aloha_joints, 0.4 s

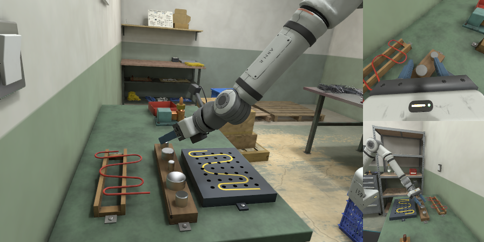R joints -2 35 111 -119 29 -37, 717 -75 91, 70 -40 -59, -50 -87 -1, 54. Torso joints 491. Camera 633 582 371, 8 -94 -33, -99 -11 7
[-0.027, 0.610, 1.930, -2.085, 0.502, -0.648, 0.49, 0.491]

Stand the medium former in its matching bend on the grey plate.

[-0.035, 0.634, 1.924, -2.101, 0.514, -0.622, 0.49, 0.491]
